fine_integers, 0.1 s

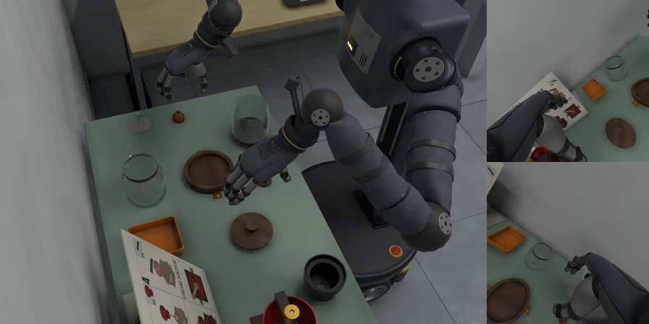R 567 -31 244, 4 0 -100, 100 0 4, 65, tips 15 6 124, 24 84 126, 6 88 125, -10 41 66, -22 39 60. L 500 318 289, -1 0 -100, -100 5 1, 96, tips 15 12 123, 21 -106 124, 4 -106 125, -13 -107 122, -28 -104 102. Camera 725 893 1107, -20 -60 -77, -95 31 1
56663,-3064,24380,22035,22027,411,6523,1519,597,12437,2387,8442,12552,602,8798,12537,-1009,4058,6586,-2161,3851,6015,50002,31795,28898,21640,-22678,-50,9600,1508,1199,12309,2111,-10565,12424,396,-10619,12530,-1255,-10691,12154,-2809,-10440,10220

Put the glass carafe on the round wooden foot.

57507,-7404,22465,21950,21944,650,4433,1519,1797,12437,2387,7242,12552,602,7598,12537,-1012,4066,6566,-2135,3851,6009,53227,27719,27680,21269,-23081,68,9600,1508,1197,12309,2111,-10565,12424,395,-10618,12530,-1256,-10691,12154,-2810,-10440,10221
